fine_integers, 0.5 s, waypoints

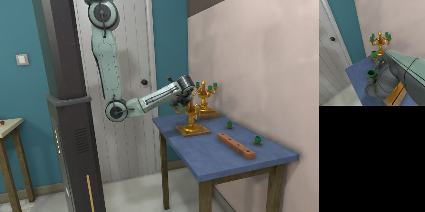R 467 18 181, -9 68 -73, 98 19 6, 12, tips 23 34 129, 25 76 131, 8 54 76, -13 52 68. Base. Camera -294 -857 470, 58 78 -25, 80 -60 -5
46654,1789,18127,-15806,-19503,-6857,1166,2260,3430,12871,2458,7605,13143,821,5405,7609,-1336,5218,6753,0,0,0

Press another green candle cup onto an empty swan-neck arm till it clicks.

46596,1848,16751,-15801,-19498,-6836,0,2459,5525,11837,2833,5208,11639,823,5325,7661,-1335,5227,6755,0,0,1
